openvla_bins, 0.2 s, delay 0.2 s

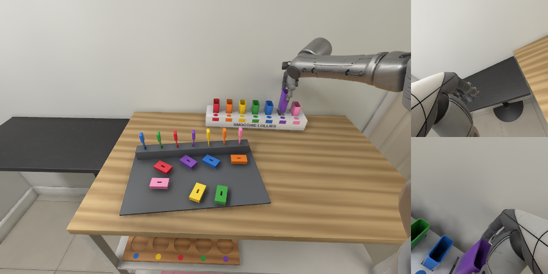R 349 -184 855, 0 77 63, 7 -63 77, 29, tips 13 19 134, 16 81 135, 7 49 68, -12 47 60. L -494 -10 360, 0 77 63, 31 60 -74, 104, tips 9 10 133, 25 -112 135, 7 -113 135, -11 -113 131. Base. Head -18 39. Camera 1349, 0 -77 -63

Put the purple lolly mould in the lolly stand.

129 132 132 128 128 128 34 128 128 128 128 128 128 128 128 128 128 128 128 128 128 128 128 128 128 255 128 128 128 128 128 128 128 128 128 128 128 128 128 128 128 128 128
